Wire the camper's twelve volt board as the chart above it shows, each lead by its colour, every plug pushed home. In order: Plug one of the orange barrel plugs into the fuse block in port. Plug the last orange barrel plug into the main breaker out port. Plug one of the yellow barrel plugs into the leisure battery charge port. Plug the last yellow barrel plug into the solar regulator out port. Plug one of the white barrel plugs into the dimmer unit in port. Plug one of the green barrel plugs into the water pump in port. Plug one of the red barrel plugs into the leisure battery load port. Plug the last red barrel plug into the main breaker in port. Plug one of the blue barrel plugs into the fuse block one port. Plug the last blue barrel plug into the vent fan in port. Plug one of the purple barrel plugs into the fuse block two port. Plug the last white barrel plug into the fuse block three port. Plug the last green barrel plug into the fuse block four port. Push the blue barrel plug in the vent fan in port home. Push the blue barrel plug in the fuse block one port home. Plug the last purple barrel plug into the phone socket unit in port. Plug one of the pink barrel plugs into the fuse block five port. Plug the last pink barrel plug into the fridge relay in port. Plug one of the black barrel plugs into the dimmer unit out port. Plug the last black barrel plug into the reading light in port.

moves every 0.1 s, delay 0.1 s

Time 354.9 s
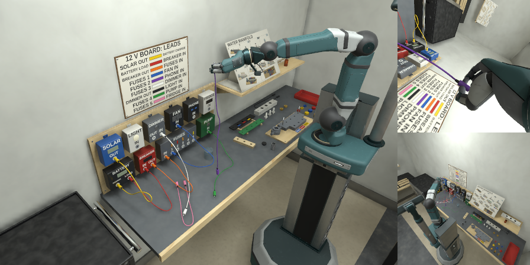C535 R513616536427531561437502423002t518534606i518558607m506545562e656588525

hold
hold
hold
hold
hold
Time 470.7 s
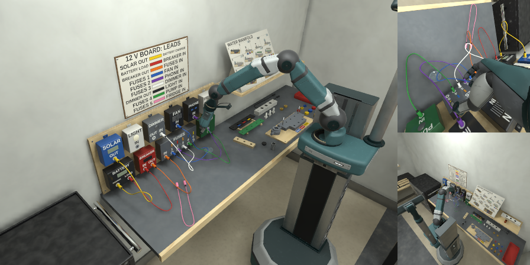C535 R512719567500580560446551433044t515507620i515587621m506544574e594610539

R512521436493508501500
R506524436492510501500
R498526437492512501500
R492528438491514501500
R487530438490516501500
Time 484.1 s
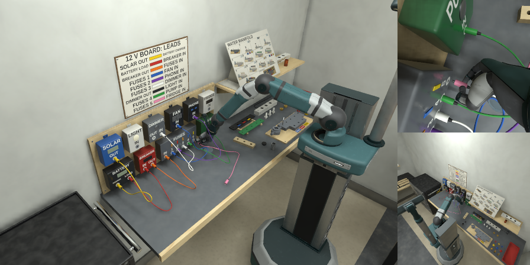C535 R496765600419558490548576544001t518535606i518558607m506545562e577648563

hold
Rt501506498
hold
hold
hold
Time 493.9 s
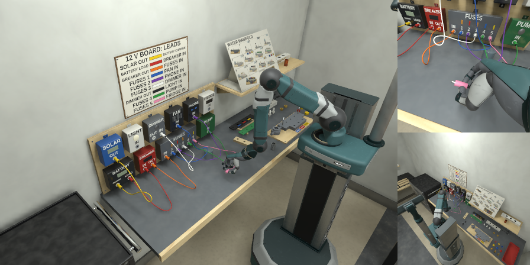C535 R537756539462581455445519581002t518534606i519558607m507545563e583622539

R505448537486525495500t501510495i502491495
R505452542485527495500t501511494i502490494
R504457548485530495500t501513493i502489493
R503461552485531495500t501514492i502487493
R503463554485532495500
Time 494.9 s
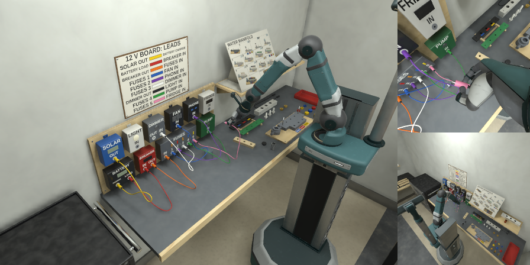C535 R536718592431568476541564565001t518534606i519557606m507545563e613600550

R476508564492521498500
R475511560494518499500
R477511549496513499500
R480509537498508500500
R484506524
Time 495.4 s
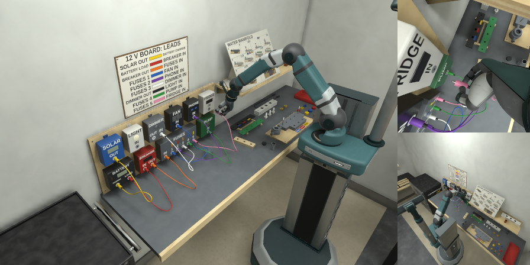C535 R524722618428569489558568544001t518534606i519557606m507545563e601615565

R489504515500502500500
R495502507t501513493i502488494
R499501502t501509496i502492497m500501499
R500501500501500501500t501507497i499494497
R500500500
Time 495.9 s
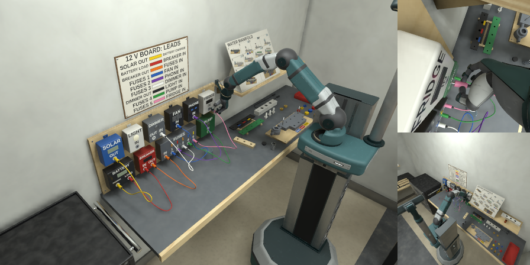C535 R520724624428568491559568543002t517534606i522557607m507545562e599619567

hold
hold
hold
hold
hold
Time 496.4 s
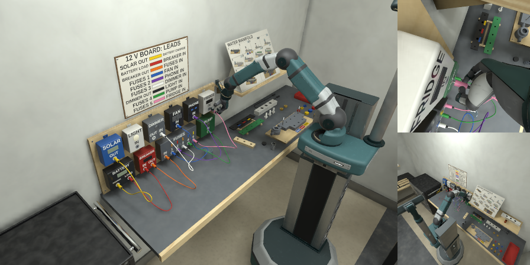C535 R520724624427568491559569543003t518534606i518557607m507546562e599619567

hold
hold
hold
R497501502499501499500
R495501503498502498500
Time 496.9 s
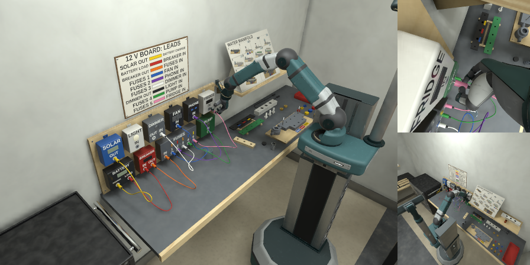C535 R520724624427568491559569543003t518534606i518557607m507546562e598619567

R494501504498502499500
R494500504
R495499504
R496499504500500500500
Rt501508496i501492496m500500501
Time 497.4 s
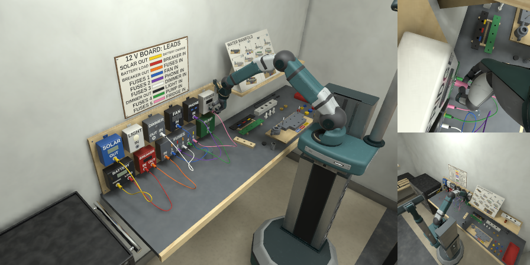C535 R517724626428569491561569540002t517534606i518558607m507546562e597622569

Rt502510495i502491495
Rt502511495i502489494
Rt502513494i502488493
Rt503514494i503487493
Rt503514493i501486492
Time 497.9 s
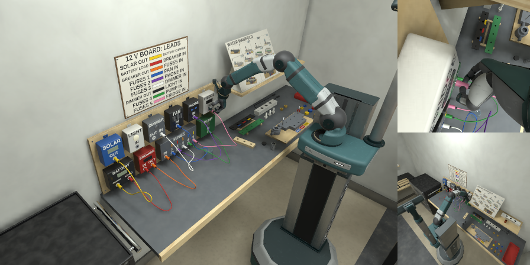C535 R517724626428569491561569540001t516535605i522557607m507546563e596622569

hold
hold
hold
hold
R498499501
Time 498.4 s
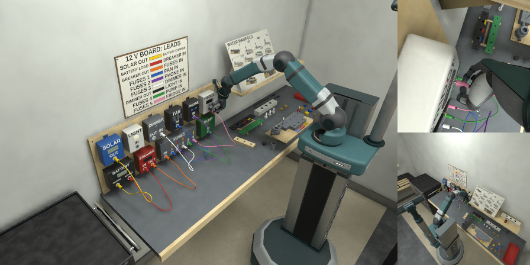C535 R517724626428569491561569540001t516536606i520557607m507546563e596622569

R497499503
R495498505
R493498507
R492498507
hold
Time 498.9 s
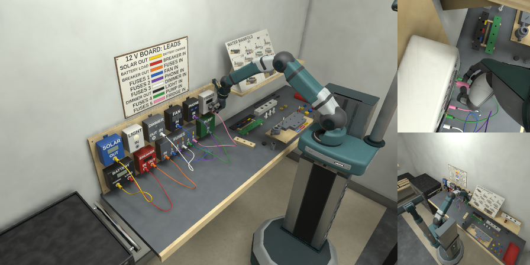C535 R516724627428569491561569540001t515536605i520558607m507546563e596624569

Rt506513493
R496499503
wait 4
R496499503t503507497i500492496
R497499502t499500500i500499500
R498499501t500498500i500502500
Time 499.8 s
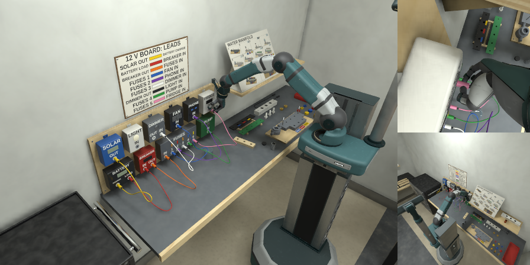C535 R516724628428569491561569540001t515535605i520558607m507546563e596624570

R499499500t500496501i500504500
R502497500500500500500t502494500i500506500m500499503
R507493500500501500500t502494500i499506500m500499505
R515487498t502497500i498503500m500500506
R521482494500501500500m500500506
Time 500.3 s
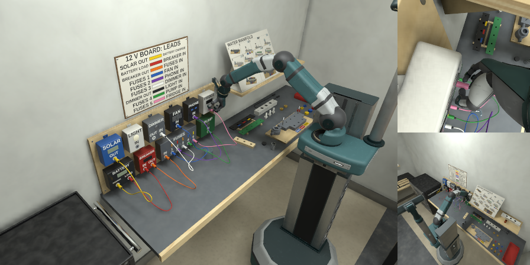C535 R518722628428569492561569539012t516528606i519565607m507545567e598620568

R524481488m500499505
R525483483m500499504
R523490482501496499500
R520497483503491499500
R522506481506482499500m500500501
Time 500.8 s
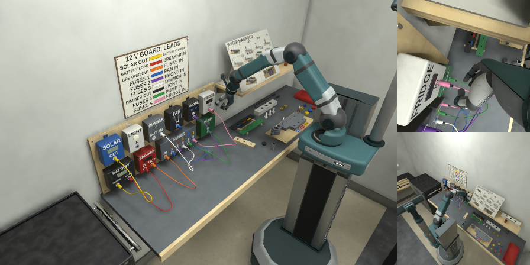C535 R531714620428569490559568544011t517528606i518565607m507544573e607609562

R527512476510474498500
R533516470513466497500
R536517467516463496500
R534517469516465496500
R529514473514470496500
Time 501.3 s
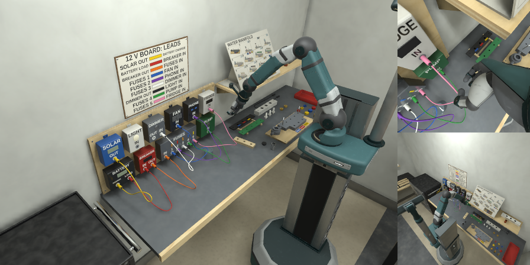C535 R546721605442576471528552581011t517528606i518565607m507544574e615601556

R520510480510478496500
R512507487506486497500
R505503494
R502501498
R500500500500500500500
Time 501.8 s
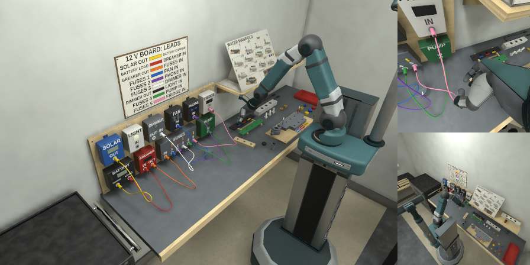C535 R555726598455583467505539592011t517528606i518565607m507544574e617600554

hold
hold
B494500500
B483500500
B471500499
B460500499
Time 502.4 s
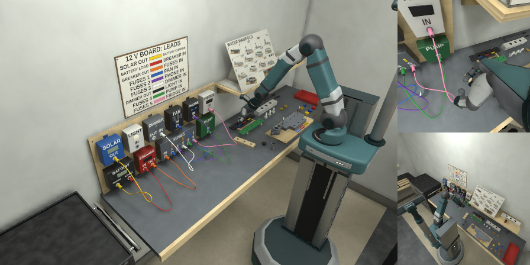C535 R560726604455583467505539592011t517528606i518565607m507544574e622600559

B450500499
B443500499
B437500498
B434500499
B433500499
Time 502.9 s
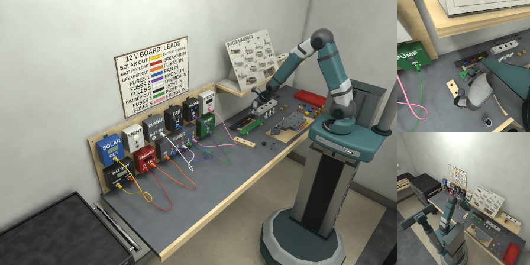C535 R582726628455583467505539592011t517528606i518565607m507544574e643600581

B434500499
B438500499
B444500500
B453500500
B462500500
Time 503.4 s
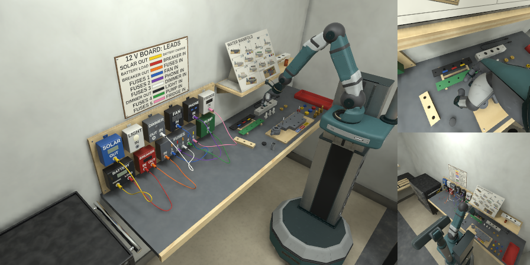C535 R601726648455583467505539592011t517528606i518565607m507544574e664600604

B473500500
B486500500
B495500497
B495500488
B490500473
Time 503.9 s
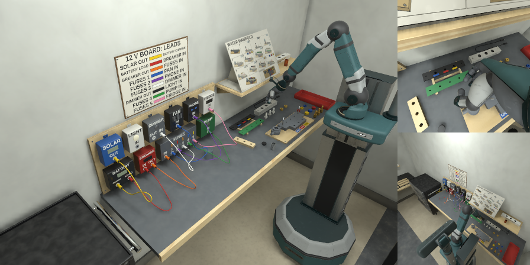C535 R607726655455583468507539592011t517528606i518565607m507544574e670600611

B484501458
R502500502 B480501446
B476502437
R500500500 B474502429
B472502426
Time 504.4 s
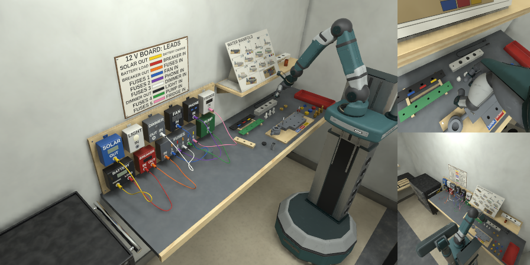C535 R631726682449583478525539589011t517528606i518565607m507544574e683600626

B471502426
B472502427
B474502432
B477502441
B481501452
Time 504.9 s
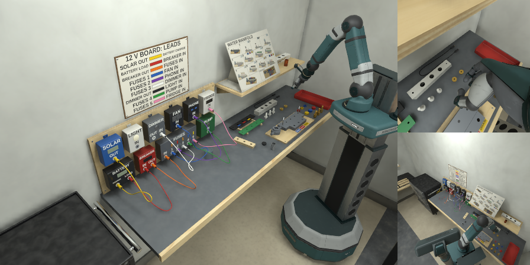C535 R668726709445583492547539579011t517528606i518565607m507544574e703600641

B487501465
B492501479
R499500499
R499500499
hold
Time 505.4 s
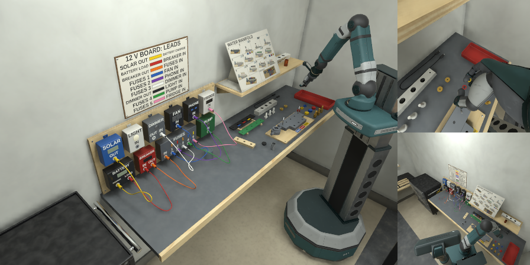C535 R679726714444583496553539576011t517528606i518565607m507544574e710600644

hold
hold
R500504504502496498500
R499508509504490496500
R498516517506482492500
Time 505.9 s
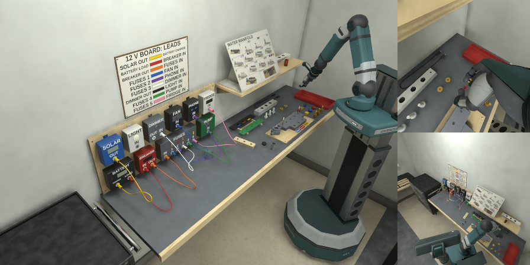C535 R679727716447585494548535580011t517528606i518565607m507544574e709601646

R497523524509474488500
R497529530512468484500
R496532533515464482500
R496533534516463480500
R496533534516463479500
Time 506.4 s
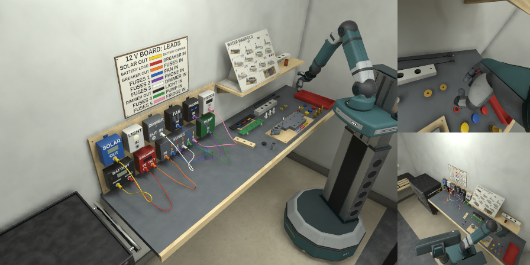C535 R678745733484599494494505600011t517528606i518565607m507544574e705615663

R495532534516464478500
R493532535516465477500
R489532538517465476500
R484532542517466476500
R478531547517468476500
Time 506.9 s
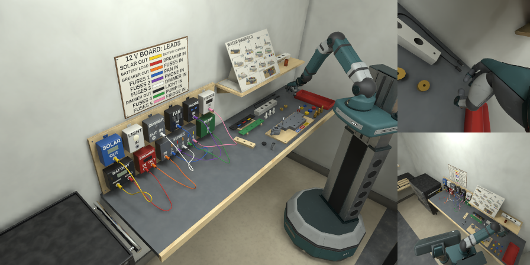C535 R674762755522594524435496576011t517528606i518565607m507544574e699635676

R474529549516470477500
R473523545514475481500
R475517537512481486500
R481511525508488491500
R488506516505493495500
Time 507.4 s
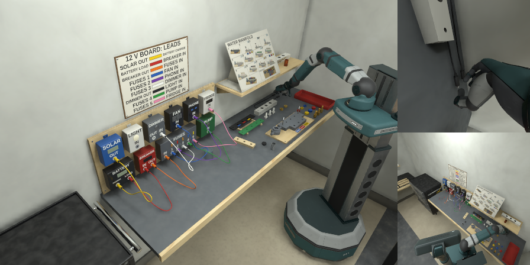C535 R664771774533580550413505550011t517528606i518565607m507544574e693659682

R493502508503496498500
hold
hold
R499499499500500500500
hold
R500500500
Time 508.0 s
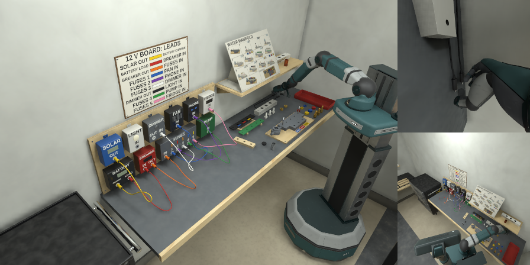C535 R662771776533578553412506547011t517528606i518565607m507544574e692661682

R500501500
R500504499t500503499i500498499m500500499
R499508499t500500501i499500500m499500500
R499513499t500502500i500498500m500500499
R499515499t500500501i500500501m500500501
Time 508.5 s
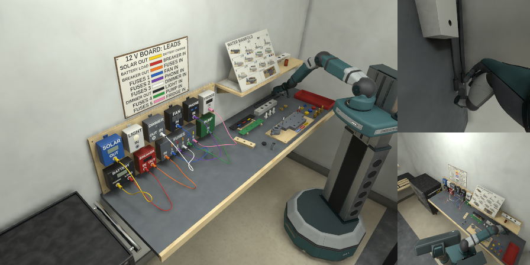C535 R662775776533578553412506547010t517529606i518565607m506544574e692664682

R499514499
R499510499
R500505499
Ri500501501
hold
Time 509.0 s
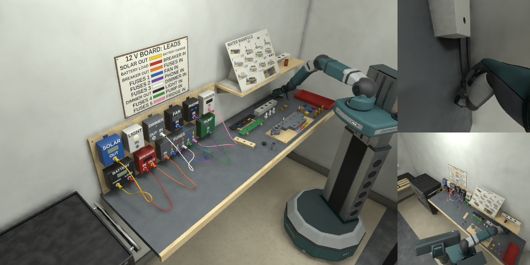C535 R662778776533578554412505547009t517529607i518564607m506544574e692668683

hold
Rt500505500i500496501
hold
Ri500496501
Ri500495500
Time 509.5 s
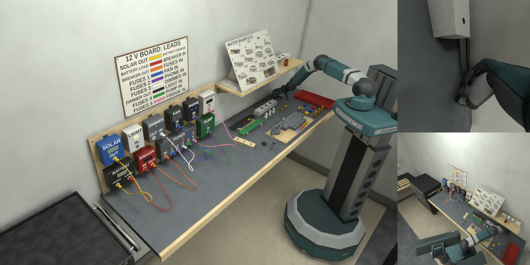C535 R661778776533578554412505547004t517533607i518562608m506544574e692667683

Rt501500499i501497499
Rt501505496i501492496m500500497
Rt502512492i503488493
Rt502513492i503488493m500500497
R501500499t501514492i502487494m500500497
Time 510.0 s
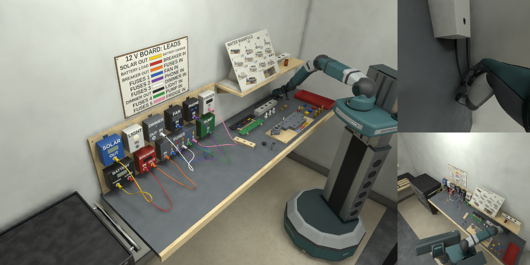C535 R661778776533578554412505547002t518535605i521559606m506544571e692667683

R501494498t501514493m500500497
R501487499m500500497
R501482501t502510494i502490495m500500497
R501486500t501506496i501494497m500500497
R500493500i501495498m500500497
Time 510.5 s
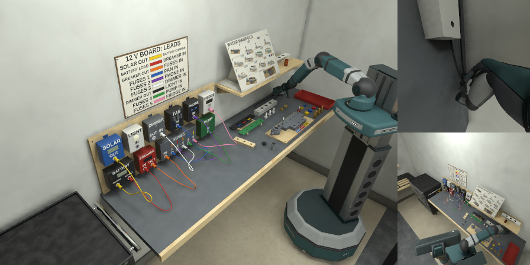C535 R662772776533578553412505547002t518534606i518559607m507544566e692662682

R500498500m500500497
hold
hold
R506497499t501506497m500501499
R513493498500502500500
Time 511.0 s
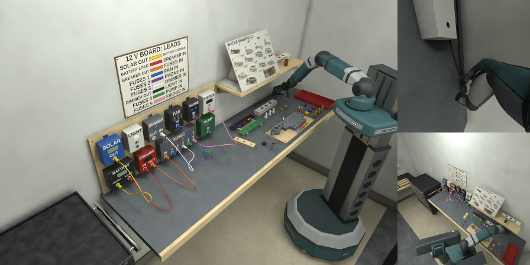C535 R662771776533578553412506547002t518534606i519559607m507544564e692661682

R525487497500504500500
R535482495500505500500t501507497i501494498
R540479494500506500500t501508496i501493497
R542478493500506500500
R542475490502505499500t501510495i502492496
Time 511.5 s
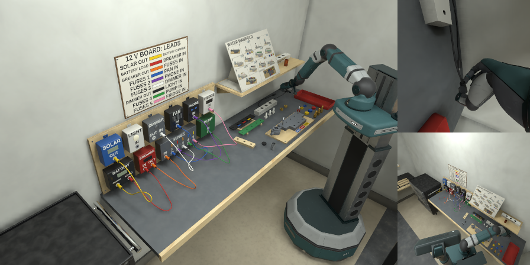C535 R680762773538578551416505555003t518534606i518558607m507545563e700647681

R542472487504504499500t501511494i502490495
R541469481507503498500t501513493i502489494
R540466477509502497500t501514492i501488493
R539464474511502497500t501516491i502486492
R538463473512502496500
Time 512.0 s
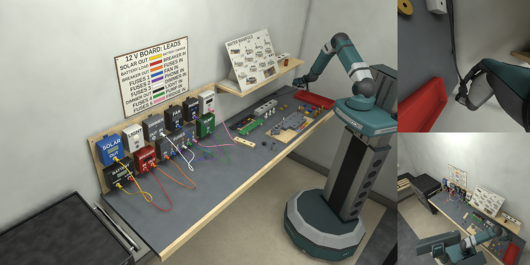C535 R702742761543567560420499560002t518534606i519558607m507545563e710628675

R536461472513501494500t502516491
R532458474516499491500
R522452478522496485500
R512446483527493479500
R502443487530492475500
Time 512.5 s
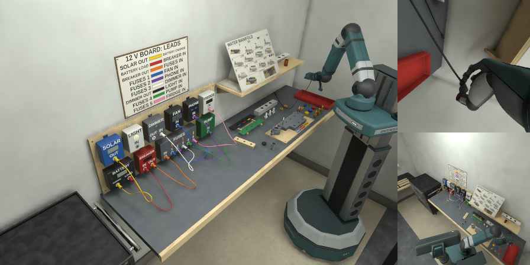C535 R713716749550528582415498553001t517536606i522558608m507545563e715615665

R496442490533494472500
R493442492535497471500
R491442493535500471500
R490443493533503473500
R488444493530505477500t505514493
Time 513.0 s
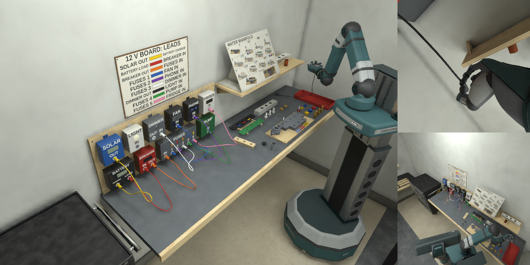C535 R709685745545461580415511552001t516536605i522558608m507545563e712614663

R485451496521503486500
R482457499512500493500
R481461501505498497500t504512493i500487492
R481463501502497499500t503508496i498491495m500501499
R481465501501496500500t502506497i500494497
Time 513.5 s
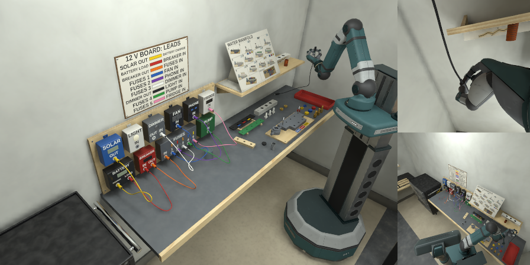C535 R699660744538439570417511554002t520535606i518558607m506545562e711606654

R482466501500496500500
R484468501
R487470500500498500500
R490472500500498500500
R492473500
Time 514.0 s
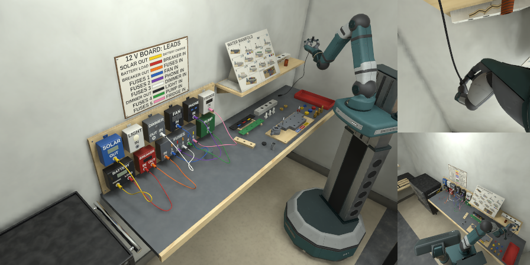C535 R693644745534439572414511550002t520534606i518558607m506546562e711598642

R493474500500499500500
R494474499500499500500
R494474499500499500500
R494473499500499500500
R495470498500499500500
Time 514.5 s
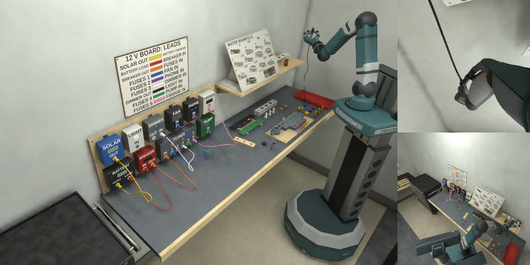C535 R690631745533439572413511549002t520534606i518558607m506546562e713593631

R496466496500499500500
R497461492500499500500
R498457489500499500500
R499456488500499500500
R500458488
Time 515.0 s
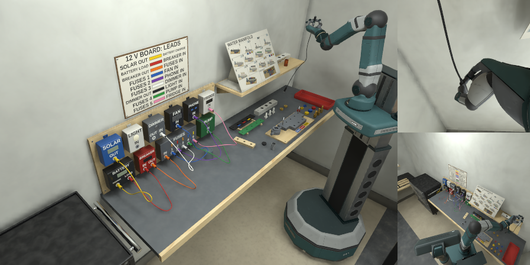C535 R689611741532439573413511548002t520534606i518558607m506546562e718589616

R500468491500499500500
R499479494
R499490498
hold
hold
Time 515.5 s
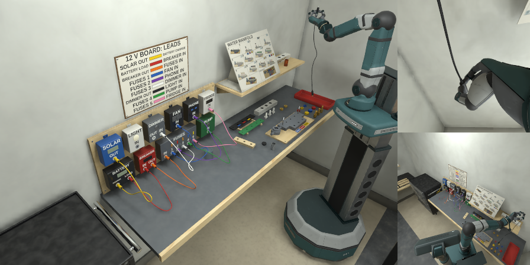C535 R688601738531439573412511547002t520534606i518558607m506546562e720588608

hold
hold
hold
Rt499507497
hold
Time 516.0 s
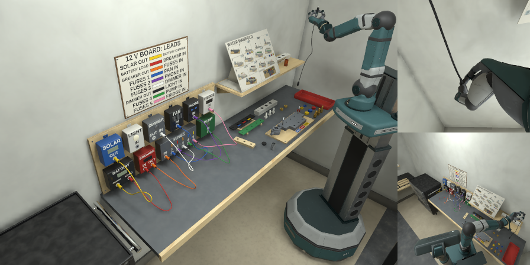C535 R688601738531439573412511547002t519534606i518558607m506546562e720588608

hold
hold
hold
hold
hold
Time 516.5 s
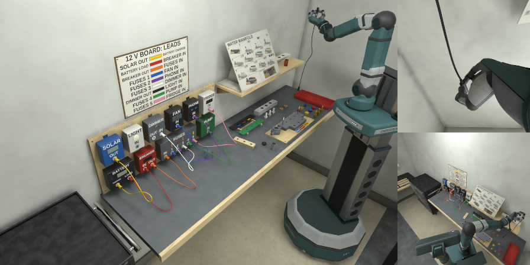C535 R688601738531439573412511547003t518534606i518558608m506546562e720588608

hold
hold
hold
hold
hold
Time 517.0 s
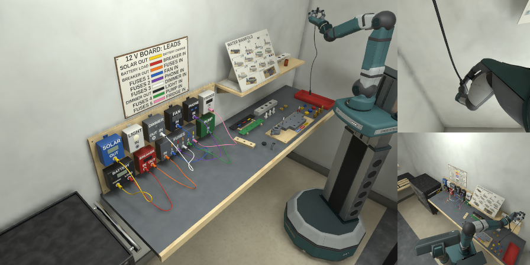C535 R688601738531439573412511547003t518534606i518558608m506546562e720588608

hold
hold
hold
hold
hold
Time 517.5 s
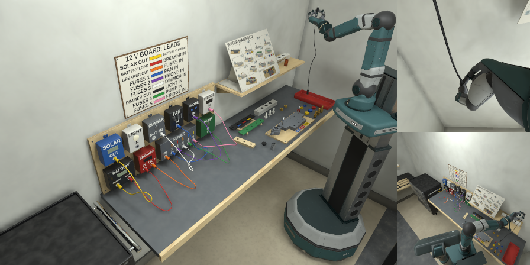C535 R688601738531439573412511547003t518534607i518558608m506546562e720588608

hold
hold
hold
hold
hold
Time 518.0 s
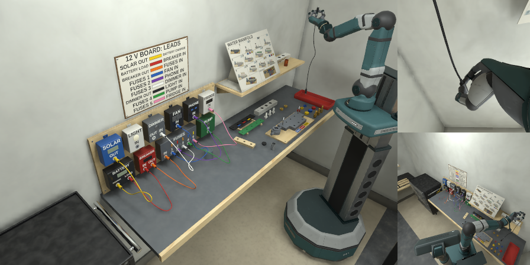C535 R688601738531439573412511547003t518534607i518558608m506546562e720588608

hold
hold
R499500498
R496500496500499500500
R493500492500498500500
